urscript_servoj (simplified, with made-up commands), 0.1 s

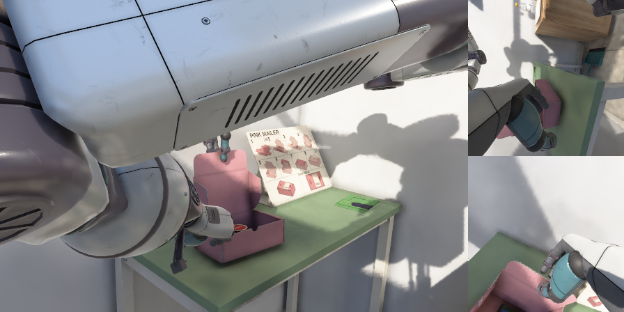R joints 88 33 -89 102 50 -82 80, 709 -40 1047, -10 0 -100, 98 -15 -10, 19, tips 21 32 153, 30 72 154, 6 72 154. L joints 54 70 -83 119 88 -11 -95, 530 179 904, 74 -22 -64, 28 96 0, 59, tips 21 -18 153, 30 -98 155, 6 -98 154. Torso joints 565. Base. Camera -67 669 1267, 69 -69 -21, -70 -71 3
right: servoj([1.5316, 0.5785, -1.5526, 1.7777, 0.8702, -1.4283, 1.3987])
right: rq_move(213)
right: set_thumb([0.021, 0.032, 0.153])
right: set_index([0.030, 0.072, 0.154])
right: set_middle([0.006, 0.072, 0.154])
left: servoj([0.9418, 1.2146, -1.4481, 2.0832, 1.5406, -0.1870, -1.6634])
left: rq_move(128)
left: set_thumb([0.021, -0.018, 0.153])
left: set_index([0.030, -0.098, 0.155])
left: set_middle([0.006, -0.098, 0.154])
set_torso([0.565])
set_base([0.000, 0.000, 0.0000])

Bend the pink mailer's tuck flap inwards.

right: servoj([1.5266, 0.5970, -1.6046, 1.8638, 0.6860, -1.4204, 1.5042])
right: rq_move(223)
right: set_index([0.030, 0.067, 0.154])
right: set_middle([0.006, 0.068, 0.154])
left: servoj([0.9404, 1.2133, -1.4492, 2.0819, 1.5397, -0.1870, -1.6627])
left: rq_move(126)
left: set_thumb([0.022, -0.018, 0.153])
left: set_index([0.030, -0.097, 0.155])
set_base([0.000, 0.000, 0.0003])
